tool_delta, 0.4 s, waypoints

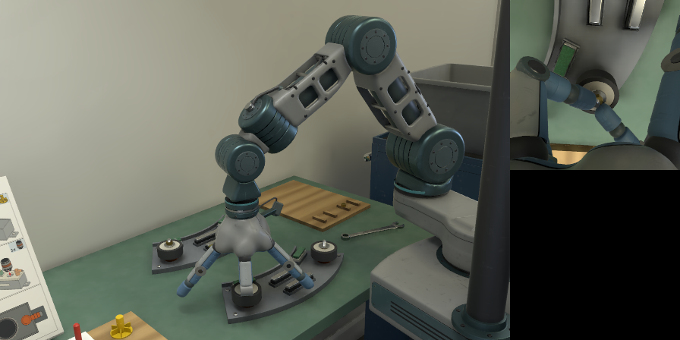R -37 543 853, 0 100 0, 6 0 -100, 6, tips 0 -12 128, 117 0 145, 0 13 128, -117 0 145. Camera 582, -1 34 94, 100 4 0

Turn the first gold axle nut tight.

R500500500500500520494t500511489i489500507m500483483r511500507
